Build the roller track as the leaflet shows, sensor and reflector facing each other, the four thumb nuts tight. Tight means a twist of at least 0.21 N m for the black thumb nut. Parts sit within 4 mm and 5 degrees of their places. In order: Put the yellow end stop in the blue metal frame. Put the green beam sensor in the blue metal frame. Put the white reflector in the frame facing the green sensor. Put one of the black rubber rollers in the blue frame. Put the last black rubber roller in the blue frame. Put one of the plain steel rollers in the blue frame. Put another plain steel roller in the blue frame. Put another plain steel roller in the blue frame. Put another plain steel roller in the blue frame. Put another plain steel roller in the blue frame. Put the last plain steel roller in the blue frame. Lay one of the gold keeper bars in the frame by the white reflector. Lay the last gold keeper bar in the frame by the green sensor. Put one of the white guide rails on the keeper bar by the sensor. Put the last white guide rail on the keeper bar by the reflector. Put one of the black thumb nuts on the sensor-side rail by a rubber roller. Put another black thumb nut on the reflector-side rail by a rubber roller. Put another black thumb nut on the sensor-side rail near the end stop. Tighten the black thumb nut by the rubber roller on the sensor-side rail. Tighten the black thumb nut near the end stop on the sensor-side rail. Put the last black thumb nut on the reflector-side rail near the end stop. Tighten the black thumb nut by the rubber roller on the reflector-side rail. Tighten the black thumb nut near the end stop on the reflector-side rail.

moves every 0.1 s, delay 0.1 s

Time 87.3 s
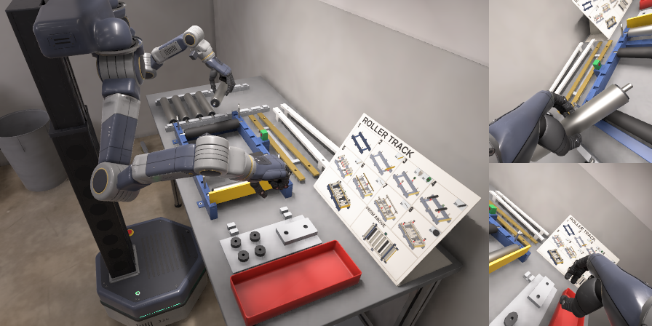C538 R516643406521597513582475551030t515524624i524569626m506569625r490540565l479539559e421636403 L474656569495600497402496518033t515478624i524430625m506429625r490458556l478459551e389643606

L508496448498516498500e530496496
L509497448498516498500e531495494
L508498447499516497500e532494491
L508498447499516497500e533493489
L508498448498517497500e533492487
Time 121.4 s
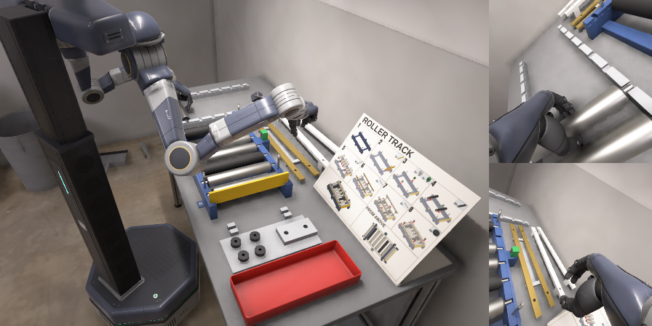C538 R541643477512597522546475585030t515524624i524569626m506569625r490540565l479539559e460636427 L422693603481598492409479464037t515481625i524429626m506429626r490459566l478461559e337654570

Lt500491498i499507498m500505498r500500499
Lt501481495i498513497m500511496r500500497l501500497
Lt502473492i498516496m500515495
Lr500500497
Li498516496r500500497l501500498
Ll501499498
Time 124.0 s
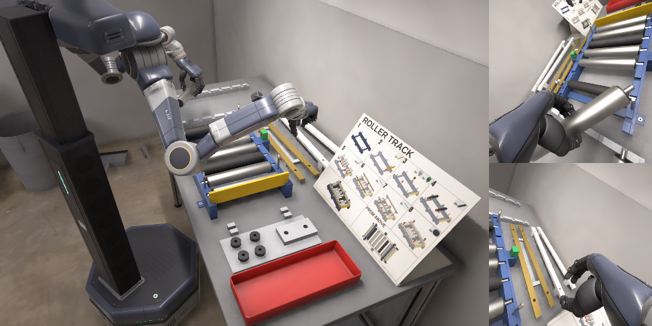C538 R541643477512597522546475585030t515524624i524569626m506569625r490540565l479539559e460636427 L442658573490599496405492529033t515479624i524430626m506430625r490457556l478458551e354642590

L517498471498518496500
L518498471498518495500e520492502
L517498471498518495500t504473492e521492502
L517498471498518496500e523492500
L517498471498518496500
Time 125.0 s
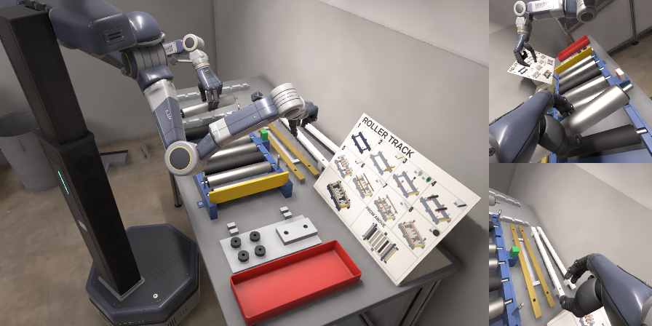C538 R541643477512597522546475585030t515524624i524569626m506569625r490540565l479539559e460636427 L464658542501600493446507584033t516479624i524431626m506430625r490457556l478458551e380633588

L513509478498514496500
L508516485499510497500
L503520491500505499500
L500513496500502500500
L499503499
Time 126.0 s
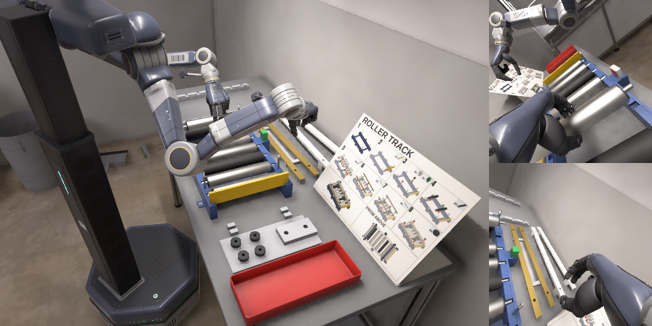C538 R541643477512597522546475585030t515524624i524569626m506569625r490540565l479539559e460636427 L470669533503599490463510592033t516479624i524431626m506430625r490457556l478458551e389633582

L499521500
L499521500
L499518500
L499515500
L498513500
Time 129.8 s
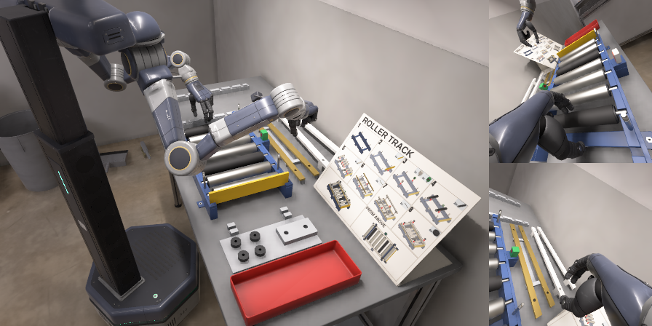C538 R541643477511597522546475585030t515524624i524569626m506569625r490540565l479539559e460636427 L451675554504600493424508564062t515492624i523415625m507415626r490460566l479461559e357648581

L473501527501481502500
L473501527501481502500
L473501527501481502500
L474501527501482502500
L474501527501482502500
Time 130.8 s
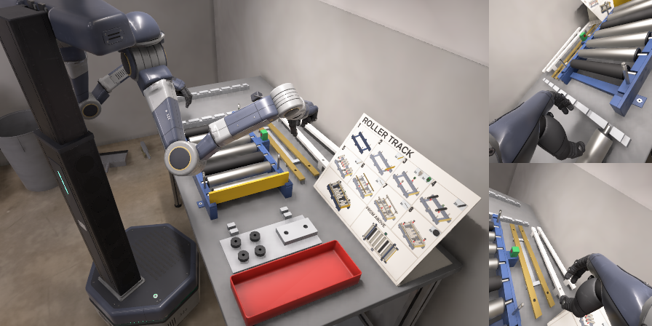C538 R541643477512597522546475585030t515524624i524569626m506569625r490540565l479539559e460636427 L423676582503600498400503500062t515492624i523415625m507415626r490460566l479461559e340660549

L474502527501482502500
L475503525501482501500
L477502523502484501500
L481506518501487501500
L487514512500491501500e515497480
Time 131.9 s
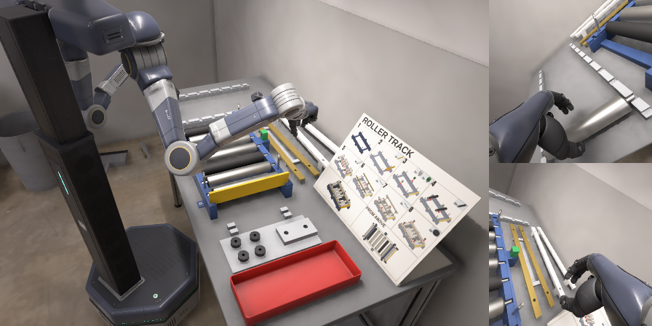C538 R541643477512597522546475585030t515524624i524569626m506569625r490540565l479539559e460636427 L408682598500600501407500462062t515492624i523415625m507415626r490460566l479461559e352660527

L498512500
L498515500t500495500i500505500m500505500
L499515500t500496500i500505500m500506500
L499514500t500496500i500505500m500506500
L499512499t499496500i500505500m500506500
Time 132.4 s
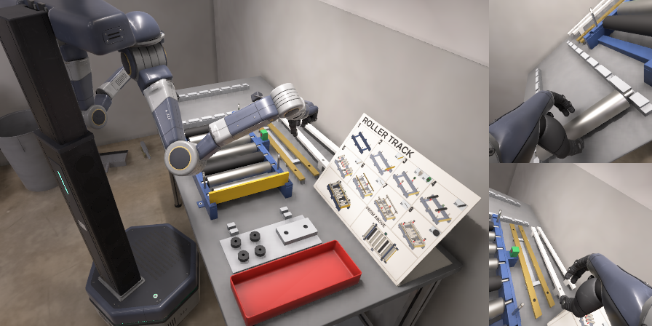C538 R541643477511597522546475585030t515524624i524569626m506569625r490540565l479539559e460636427 L408689598500600500407500463048t516486624i523423626m507423626r490460566l479461559e354659524

L499510499t499496500i500506500m500506500
L498509500t500496500i500506500m500506500
Lt500496500i500501500m500501500
Lt500499500m500499499
Lt501491499i500507499m500506498r500500499l500500499
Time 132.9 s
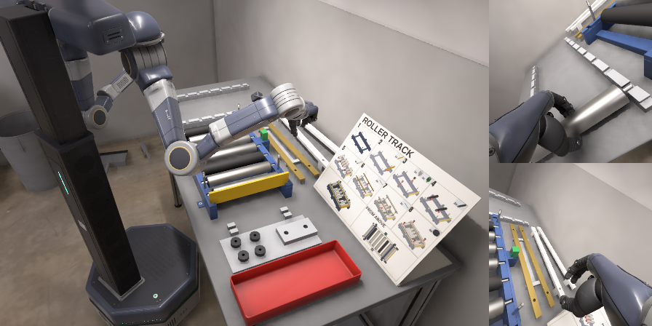C538 R541643477512597522546475585030t515524624i524569626m506569625r490540565l479539559e460636427 L408693598500600500407500463037t515481625i524428626m507428626r490460566l479461559e355659522

L499500500t501481495i499512497m499512496r500500497l500500497
Lt502473492i498516496m499515495
Li498514496r500500497l501499497
L499496500t502473492i499514496r500500497
L499484500l501499498
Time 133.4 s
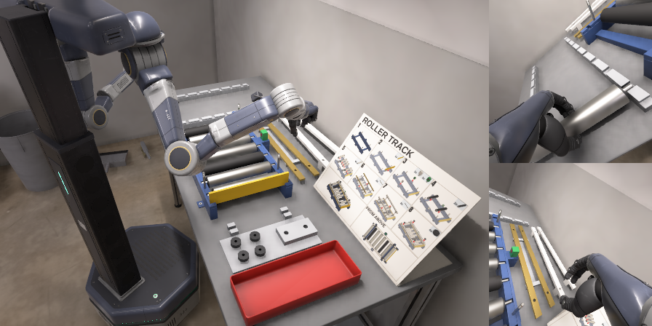C538 R541643477512597522546475585030t515524624i524569626m506569625r490540565l479539559e460636427 L408693598500600500407500463033t515479624i524431625m506430625r490460561l479460555e355659522

L500470499499501499500r500499497l500500498
L507467494499507498500
L514474489499514497500r500499497l500500498
L517483486498518496500
L518489485497519496500e475501539
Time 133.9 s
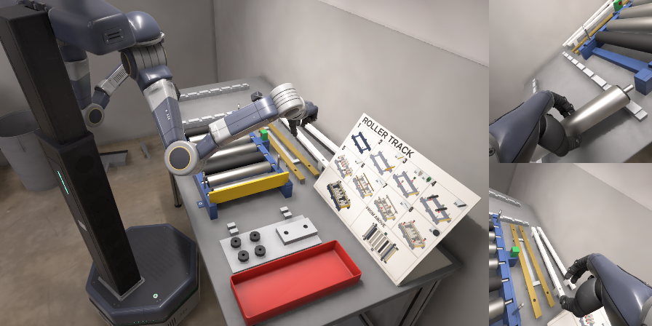C538 R541643477512597522546475585030t515524624i524569626m506569625r490540565l479539559e460636427 L413680594503600498402503480033t515479624i524431625m506430625r490459558l478459553e345661536

L519491485498518495500t503473492r500499499l500499499e477498541
L519490485498518495500e481495542
L518490486498518495500e487493542
L519490486498519495500r500499499l500500499
L519490486498519495500
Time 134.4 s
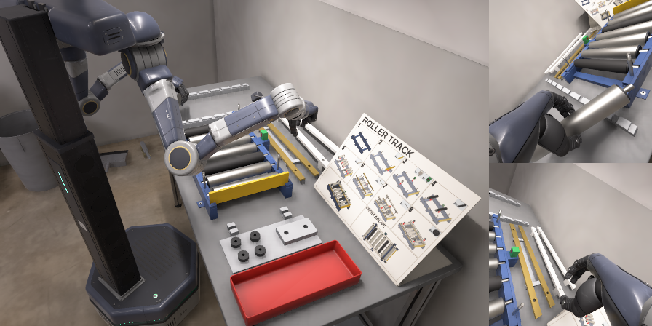C538 R541643477512597522546475585030t515524624i524569626m506569625r490540565l479539559e460636427 L424677587509599493401510511033t515479624i524431625m506430625r490458557l478458552e336659554

L519489486497518495500
L519490486497518495500
L519490486498518495500
L519490485498518495500
L518490486498518495500
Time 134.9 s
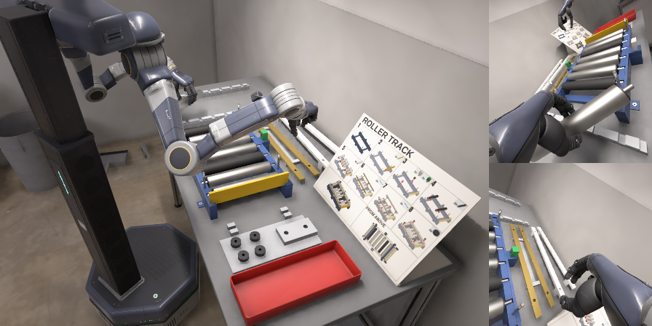C538 R541643477512597522546475585030t515524624i524569626m506569625r490540565l479539559e460636427 L436671578513598484414519547033t515479624i524431625m506430625r490457556l478459551e341652576

L518490486498518495500
L519489486498518495500
L519490485498518495500
L519490486498518495500
L519490486498518495500
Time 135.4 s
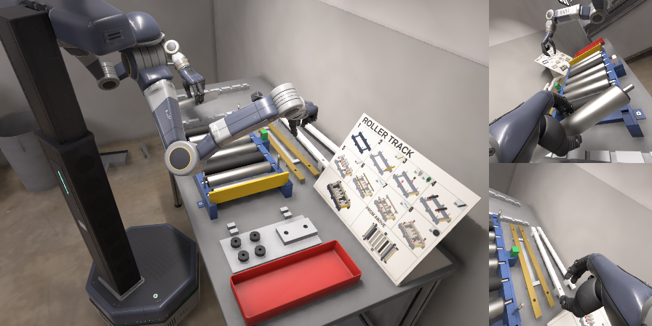C538 R541643477512597522546475585030t515524624i524569626m506569625r490540565l479539559e460636427 L446667571514596476434527570033t515479624i524431625m506430625r490457556l478459551e351646586

L518490486498518496500
L516491487498517496500
L514494489499514496500e527484506
L510502492499510497500e520489502
L506509494499507498500e515495499
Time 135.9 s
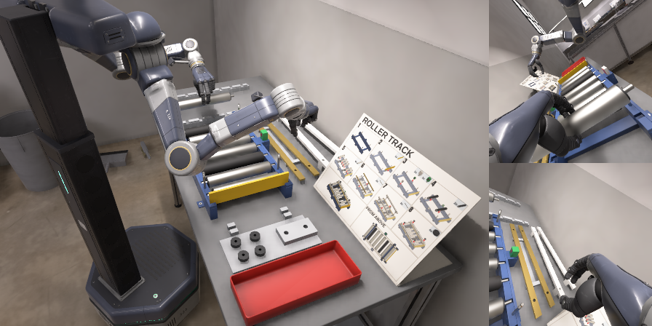C538 R541643477512597522546475585030t515524624i524569626m506569625r490540565l479539559e460636427 L456664564513594469461533586033t515479624i524431625m506430625r490457556l478459551e368637591

L502508497
hold
hold
hold
L499498500
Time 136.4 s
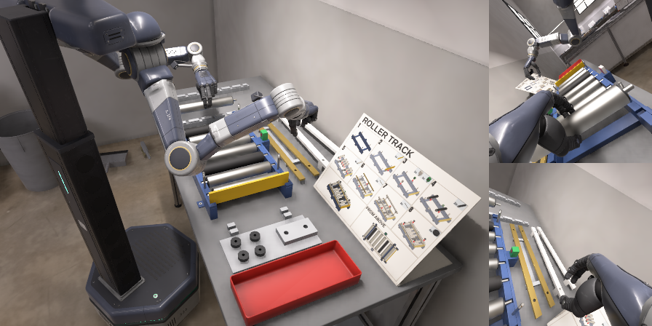C538 R541643477512597522546475585030t515524624i524569626m506569625r490540565l479539559e460636427 L458667563512594468465534587033t515479624i524431625m506431625r490457556l478459551e371636591

L499499500
L499506499
L499515499
L499521499
L500522499
L499521499501499499500
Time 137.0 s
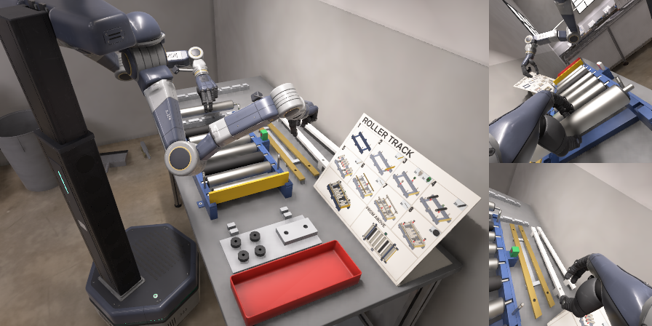C538 R541643477512597522546475585030t515524624i524569626m506569625r490540565l479539559e460636427 L458673563512594468465534587033t515479624i524431625m506430625r490457556l478459551e371638589

L499518499
L498515500
L498513500
L499510500
L499507500
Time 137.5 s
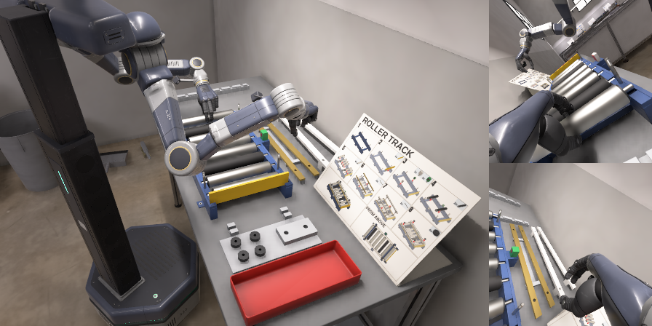C538 R541643477512597522546475585030t515524624i524569626m506569625r490540565l479539559e460636427 L458684562513594469464534587033t515479624i524431625m506431625r490457556l478459551e371641586

L499503500
hold
Li497515496m500513496
L498498500
L498499500t502479495i498511497m500510497
Lt501493499i500504499m499503499
L499498500t500501500i501499500m499499500
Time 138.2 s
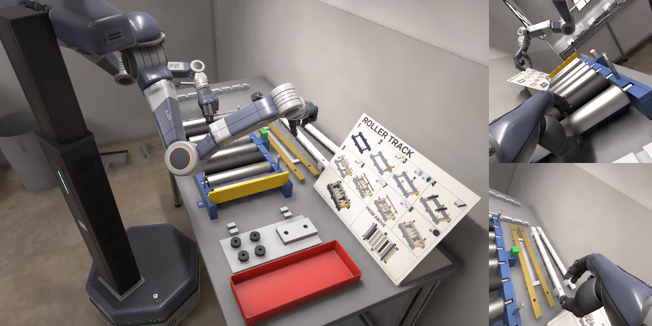C538 R541643477512597522546475585030t515524624i524569626m506569625r490540565l479539559e460636427 L458687562513594469464534587033t515479624i523431625m507431625r490457556l478459551e372641586

Lt500502500i501498500m500498500
Lt500502500i501497500m500497500
Lt500503500i500496500m500496500
Lt500510500i500488500m500489500r500500503l501501504
Li500488500m500488500r500501504l500501503
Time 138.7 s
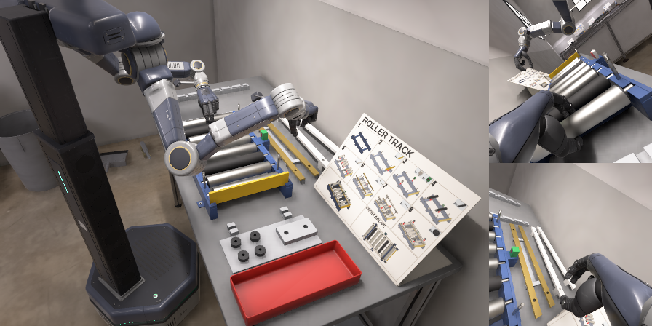C538 R541643477512597522546475585030t515524624i524569626m506569625r490540565l479539559e460636427 L459686562513594469464534587043t515484625i524426625m506426625r490457556l478459551e372641586

Li500491500r500502507l501502506
Lr500501504l500500503
L498499500r499500503l500500503
L497491503r500500502l500500502e499496505
L496482505r500500502l501501503e498494508
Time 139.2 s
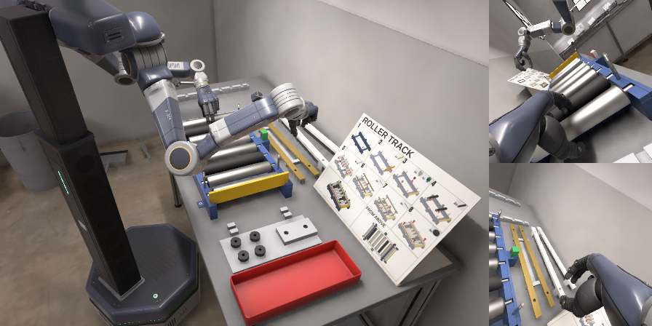C538 R541643477512597522546475585030t515524624i524569626m506569625r490540565l479539559e460636427 L458686562513594469464534587062t515492624i524415626m506415625r490459563l478460557e372641586

L496474507t500499500r500500502l501500501e498493509
L496468505l500500501e499493509
L497468503r500501501e500493508
L498472501e502493507
L498482500
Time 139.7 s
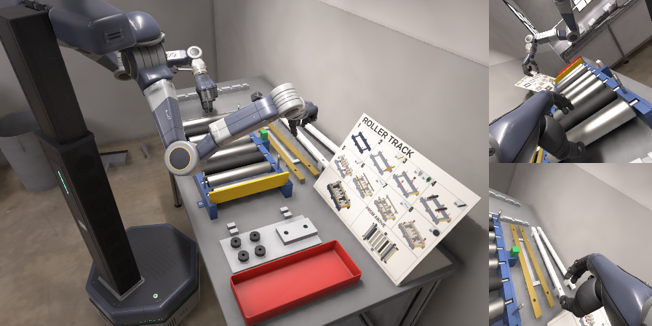C538 R541643477512597522546475585030t515524624i524569626m506569625r490540565l479539559e460636427 L457671565513594469464533587062t515492624i524415626m506415625r490460566l478461560e370637590

Ll501500500
L499499500
hold
hold
Lt500502500i499497500m500504499
Lt500508501i496491501m499521490
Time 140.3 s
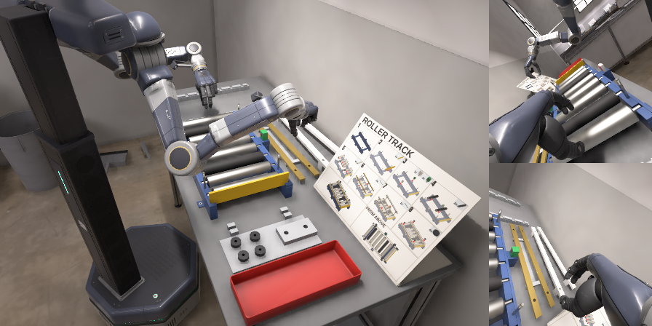C538 R541643477512597522546475585030t515524624i524569626m506569625r490540565l479539559e460636427 L457668565513594469464534587062t515492624i524415626m506415625r490460566l479461560e370636591

Lt500515500i494485500m499535473
Lt501517498i494485498m500533458
Li495491497m503518466
Lm501504481
Lm500501491
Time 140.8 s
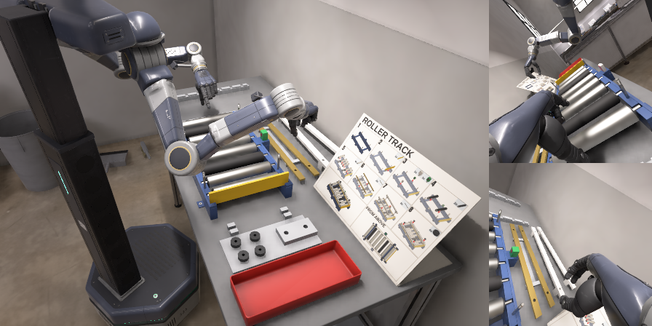C538 R541643477512597522546475585030t515524624i524569626m506569625r490540565l479539559e460636427 L457668565513594469464534587068t515511623i516398625m506456581r490460566l479461560e370636591

Lt500501500
hold
hold
Rt500494501i499507501m500494497
Rt500483502i496520502m499482483
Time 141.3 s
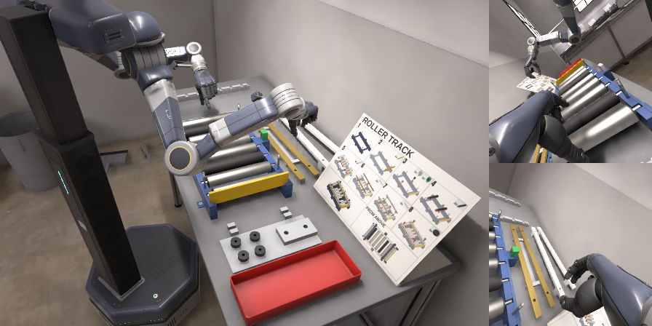C538 R541643477512597522546475585031t515523625i524571626m506568624r490540565l479539559e460636427 L457668565513594469464534587069t515512623i515399625m506456575r490460566l479461560e370636591

Rt500471500i493530499m500475464
Rt500471498i493527497m501482461
Rt501481497m501494473
Ri498506498m500499488
Rt500497499m500500495
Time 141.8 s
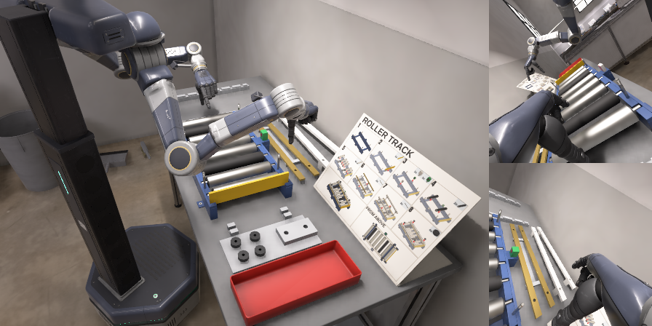C538 R541643477512597522546475585069t515490624i516605624m506543580r490540565l479539559e460636427 L457668565513594469464534587069t515512623i515399625m506456575r490460566l479461560e370636591

Rm500501496
hold
B499500497
B498499489
B496498476
B494497464
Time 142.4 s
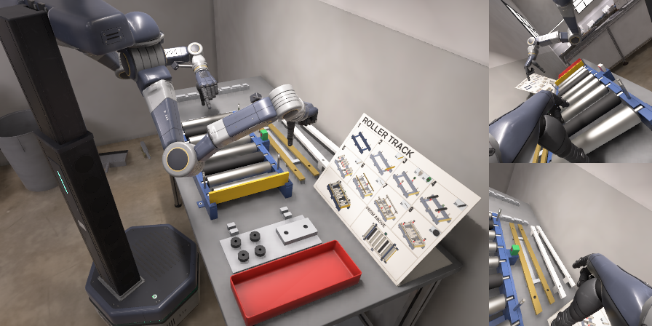C538 R540643473512597522547475584072t515488623i516605624m506544575r490540565l479539559e459636425 L459668563512594469466534588069t515512623i515399625m506456575r490460566l479461560e371636591

B491497453
B490496443
B488495435
B487495429
B487495425
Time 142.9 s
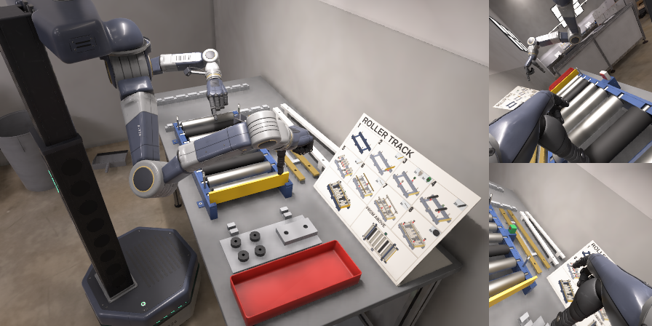C538 R529643429517597518566475571072t515488623i516605624m506544575r490540565l479539559e438636401 L471668535505594467488534593069t515512623i515399625m506456575r490460566l479461560e393636583

B487495424
B487495425
B487495427
B488495432
B489496440
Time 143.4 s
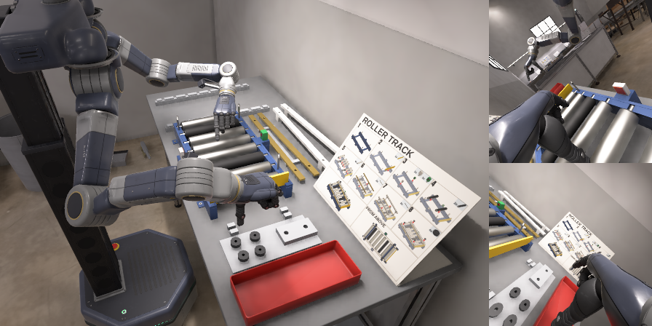C538 R506643386521597514582475552072t515488623i516605624m506544575r490540565l479539559e414636384 L476668504496594467512534593069t515512623i515399625m506456575r490460566l479461560e411636571

B491496449
B493497459
B495498470
B497499483
hold
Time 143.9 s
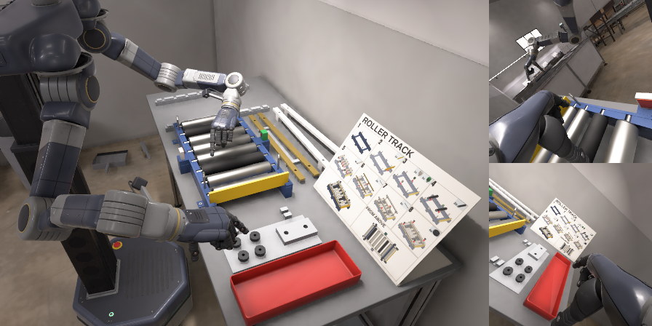C538 R486643362523597510589475538072t515488623i516605624m506544575r490540565l479539559e392636374 L476668483491594468526533590069t515512623i515399625m506456575r490460566l479461560e423636559

hold
hold
hold
hold
hold
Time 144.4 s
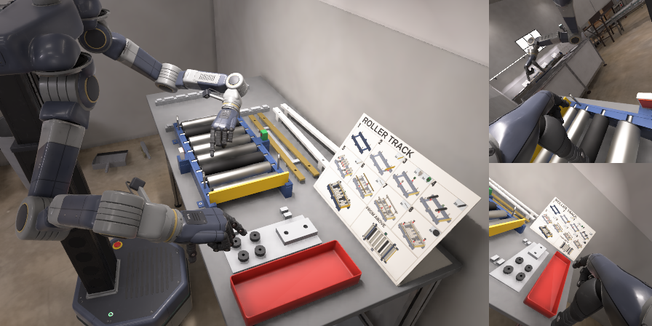C538 R486643362523597510589475538072t515488623i516605624m506544575r490540565l479539559e391636374 L476668483491594468527534590069t515512623i515399625m506456575r490460566l479461560e424636558

R499499501
hold
hold
hold
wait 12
R503501511t500510502i499488502e507506505 L502498506501495501500t500495501i500505500
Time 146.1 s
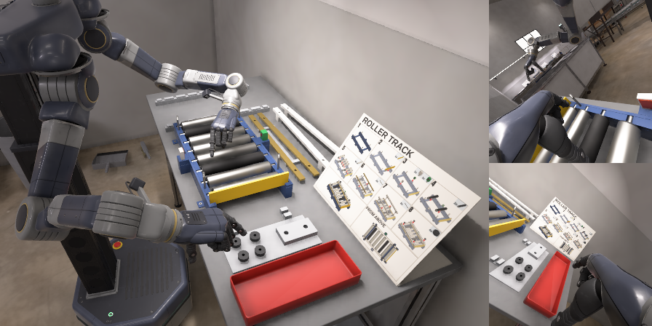C538 R486643362523597510589475538072t515488623i516605624m506544575r490540565l479539559e391636374 L476668483491594468527534590069t515512623i515399625m506456575r490460566l479461560e424636558

R509503521499500501500t500517502i499482502e513512510 L506497511501490501500t500489501i500511500
R514504530499500502500t500515501i500484501e519516514 L509498516501486501500t500486501
R516505534499500502500t500510500i500489500e523518518 L510499518502484502500t500487500i500505498
R517506537499500502500t500509500i500489500e522516518 L510499519502482503500t499488500i499508499
R517506538499500502500t500511500i500488500 L511499519502482503500t500488500i500512500
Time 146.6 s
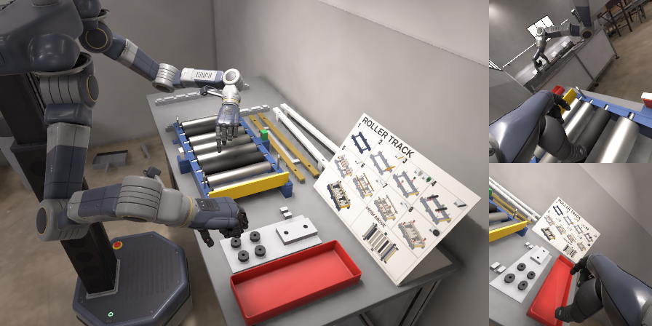C538 R492646375520598509590478538043t515506625i515584626m506544575r490540565l479539559e401644382 L480667490495595469504531595046t515495624i515411625m506456575r490460566l479461560e418639563

R517506538499500502500t500510500i500490500 L511499518503482502500t500488500i500513500
R518506538t500509500 L511499518503482502500t500490500i500507500
R518506538499500501500t500499499i500497499 L511499519502482502500t500493500i500505500
R518507539499500502500t501506498i501490498m500500498r500500499l500500499 L511500519502482502500t500498500i500503500
R518507539499500502500t500500499i500499500m500500499r500500501l500500501 L511500519503482502500t500502500i500501500
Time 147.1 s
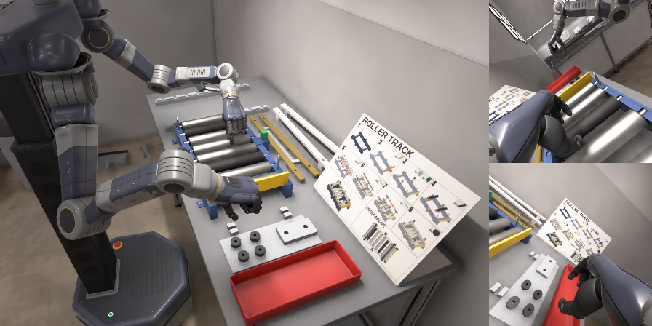C538 R501649394517598507590481539025t515518625i515573625m506544575r490540565l479539559e406646385 L486667499500596472474527593025t515481624i515425625m506456575r490460566l479461560e413641566

R518506539499500502500t500508499i500494499m500500499r500500499l500500499 L511499519503482503500t500495499i500507499m500500499r500500499l500500499
R518506538t499501501i499504501m500500501r500500501l500500501e518497501 L511499518502483503500t500498500i500501500m499500500r500499500l500501500e494500507
R518506538499500501500t500504500i500498500l501500500 L511499518502483502500t501492499i501507499m500500499r500500499l500500499
R517506538499500502500t500499501i500504501l500500501 L511499518503482502500t500501500i500498500m500500501r500500501l500500501
R518506538 L511499518503482502500
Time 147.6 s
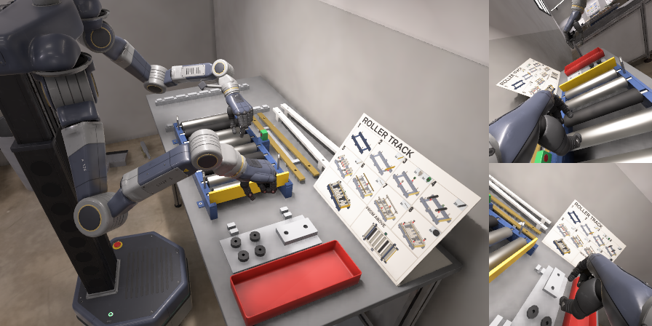C538 R511653415513599506591486539019t515522624i515570625m506544574r490540566l479539559e416645387 L493667510504597477443521580018t515477624i516430625m506457574r490460566l479461559e408642569

R518507538499500501500 L511500518502482502500i499496501
R518507538499500502500 L512499518502482502500
R518506538 L512499518503482502500
R518506538499501501500 L512499519503482502500
R517506538499501502500e528489511 L511499518503482502500
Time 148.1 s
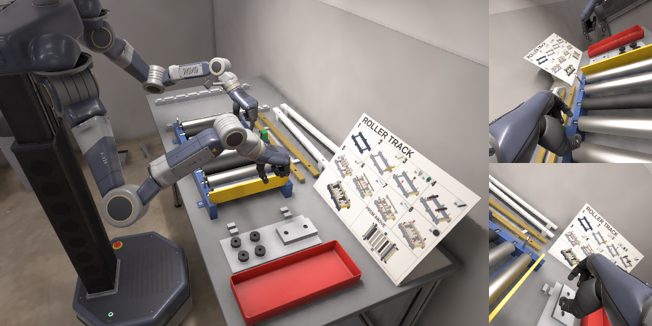C538 R521657436509599504591490539021t515521625i516572626m506544574r490540566l479539560e430643392 L500667520506598483419515556022t515479624i515427626m506457575r490460566l479461560e407643569

R518506538499500502500 L511499518503482503500
R518506537 L511499518503482503500
R518507537500500501500 L512500518502482502500e507495501
R518506537500500502500 L512499518502482502500
R518506538499500502500 L511499518503482502500
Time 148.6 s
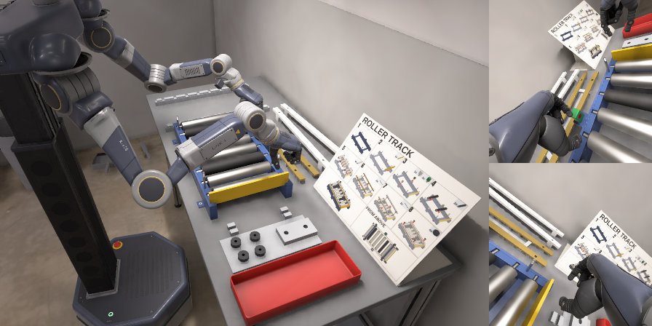C538 R532662459504600502592495539021t515521625i516572626m506544574r490540566l479539560e448635403 L507667531505599490403508523022t515479624i515427626m506457575r490460566l479461560e410641570

R517507538499500501500 L511500517503482502500
R517509537499500501500 L512501518503482502500
R517513535499500501500 L512503518503483503500
R516517533500500501500 L511506518503483503500
R513521529500500501500 L512510517503482502500
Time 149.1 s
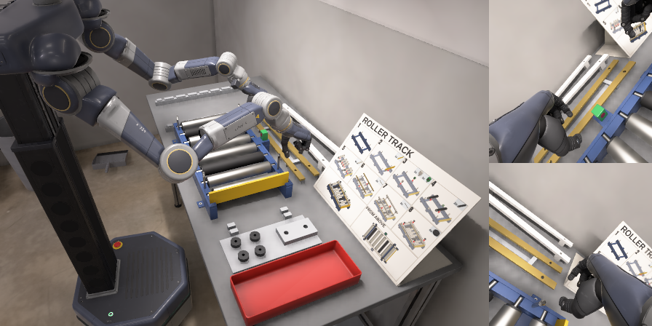C538 R541668479500600500592500539021t515521625i516572626m506544574r490540566l479539560e459628419 L514669542502600496401502490022t515479624i515427626m506457575r490460566l479461560e415638568

R511524523 L511515516503483502500
R508526516e506494521 L509523514502485502500
R504527509500500500500 L507528511502488501500
R501525503 L504529506501493500500
R499520501 L501526503501497500500e502502496
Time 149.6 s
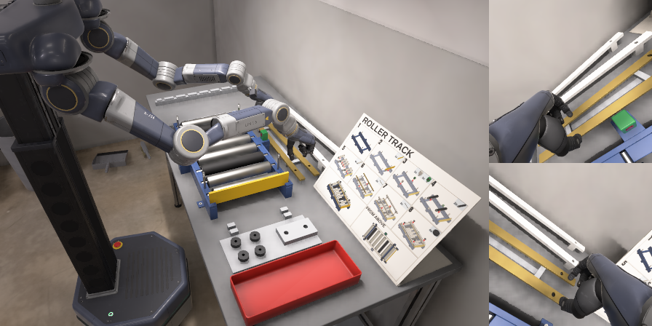C538 R546682489499600500592501539021t515522625i516572626m506544574r490540566l479539560e461626430 L519680550499600500407499463022t515479624i515427626m506457575r490460566l479461560e419638563

R498511500 L499516501
hold
R499500499
hold
hold
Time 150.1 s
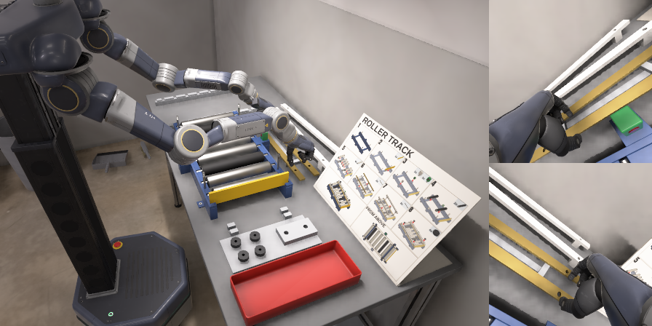C538 R546686489499600500592501539021t515522625i516572626m506544574r490540566l479539560e461627431 L520686550499600500408499462022t515479624i515427626m506457575r490460566l479461560e419638563

hold
hold
R498498499
L499498499
hold
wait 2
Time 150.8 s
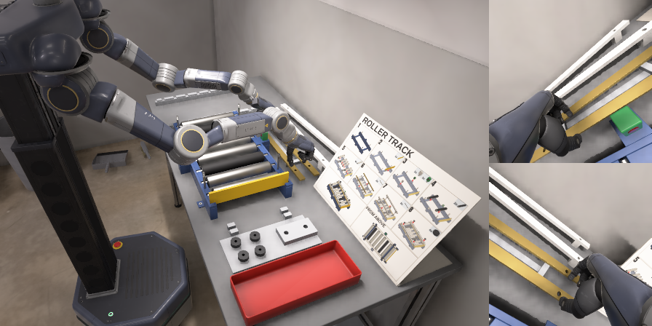C538 R546686489499600500592501539021t515522625i516572626m506544574r490540566l479539560e461627430 L520686550499600500408499462022t515479624i515427626m506457575r490460566l479461560e419638563

R497504495500502499500 L502505496499501500500
R495510492500503499500 L504511493
R496514493 L502514494500501499500
R497514497 L500514497
R498512499 L499513499
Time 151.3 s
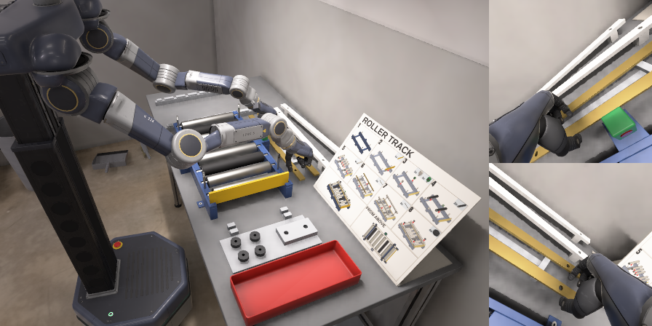C538 R545692487500600500593500537021t515522625i516572626m506544574r490540566l479539560e459630429 L521692548500600500407500463022t515479624i515427626m506457575r490460566l479461560e420639561

R498509500 L499509500
R499505500 L499505500
hold
hold
hold
R498500499t500506500i499495500 Lt500495501i500506500
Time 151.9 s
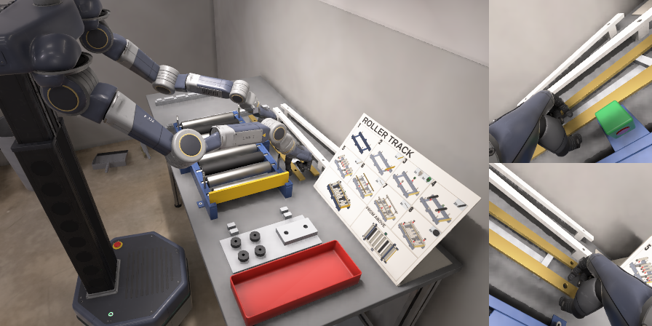C538 R545694487500600500593500537021t515522625i516572626m506544574r490540566l479539560e459630430 L521695548500600500407500463022t515479624i515427626m506457575r490460566l479461560e420639560

L499500500
Rt500506500i500494500 Lt500495500i500507500
R499499500t500505500i501493500 Lt500494500i500507500
Rt500505500i501494500 Lt500494500i501507500
Rt500505500i501493500 Lt500495500i501507500
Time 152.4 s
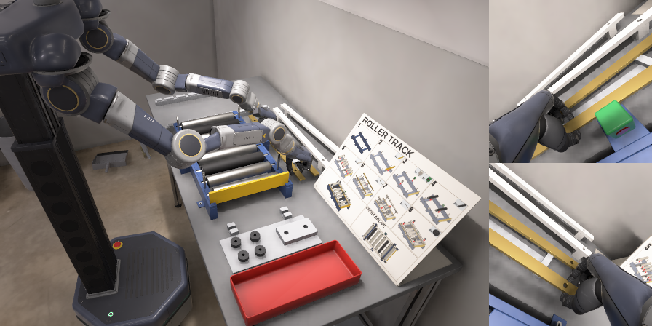C538 R545695487500600500593500537010t515529625i516564626m506544574r490540566l479539560e458631430 L521695548500600500407500463010t515472625i515436626m506457575r490460566l479461560e420639560

Rt500504499i500495499 Lt500496499i501505499m500500499l500500499
Rt501510497i501488496m500500498r500500498l500500498 Lt501490497i502511496m500500497r500500498l500500498
Rt501516494i502483493m500500497r500500497l501500497 Lt501484494i502517493r500500497l501500497
Rt502518494i503483494m500500497 Lt501482494i502518493m500500497r500500497
R498497500t502520494i503483494m500500497r500500497l501501497 L498497500i503517494m500500497r500500497l501499497
R498488500m500500497r500500497 L498488500i503516494m500500497r500500497
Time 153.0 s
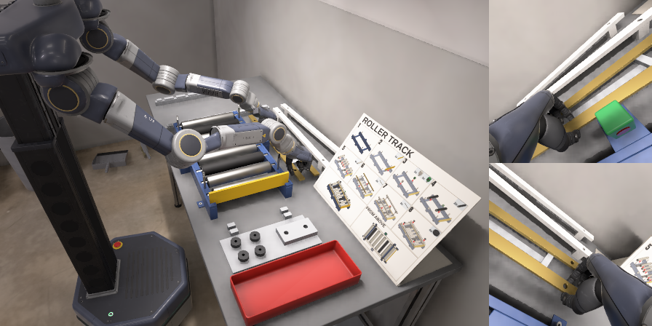C538 R545695487500600500593500537008t515530624i516561625m506544571r491540563l479539557e458631430 L521695548500600500407500463008t515471624i515439625m506456571r490460563l479461557e420639560

R498476499i503482494m500500497l500500498 L498476499t502482494m500500497r500500497l500500498
R496464498t502518494m500500497r499500497l500500498 L497464498m500500497r500500497l500500498
R493456497e504492486 L493455497e504491509
R487452495m500500497r500501497l500501498e503493482 L488451495t502483495m500500497r500499497l500499498e502491511
R481452493e500496481 L482451492e501494509
